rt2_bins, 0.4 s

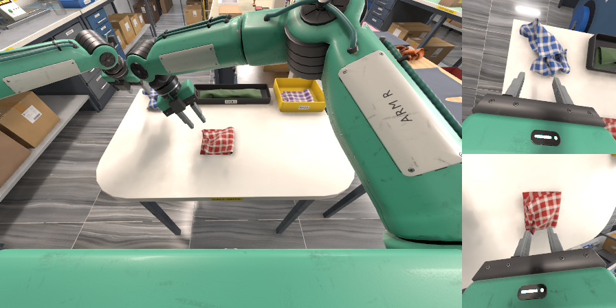R 557 115 112, 0 -42 -91, 18 -89 41, 35. L 730 359 120, 50 1 -86, 0 -100 -1, 60. Base. Head 0 52. Camera 131 3 488, 61 0 -79, 0 -100 0

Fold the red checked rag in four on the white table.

0 127 110 114 154 127 116 194 128 128 128 128 128 128 116 128 128 128 128 128
